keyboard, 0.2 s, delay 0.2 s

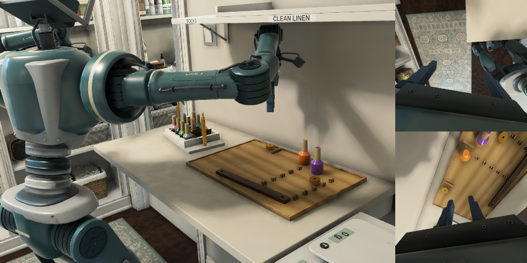R 199 302 1094, 0 100 0, -23 0 -97, 34. L -494 252 1371, 0 100 0, 30 0 -95, 110. Base. Camera 483, -2 32 95, 100 8 0

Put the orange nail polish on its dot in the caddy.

R> d29 f20 s20 e3
